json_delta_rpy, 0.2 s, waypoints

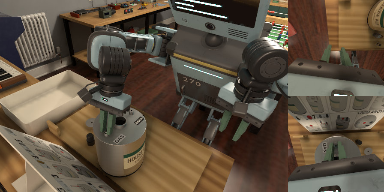R 633 -120 1018, 26 3 -97, 15 -99 1, 14. L 476 184 1076, 0 0 -100, -27 -96 -1, 30. Base. Camera 889 169 1432, -67 -43 -61, -57 82 5

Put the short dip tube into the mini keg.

{"right": {"position": {"x": 0.1, "y": 0.0, "z": -0.9}, "rotation": {"roll": 0.5, "pitch": 0.0, "yaw": 0.0}, "grip": 0.23}, "base": {"forward": -0.2, "left": -0.1, "turn_left": 0.0}}
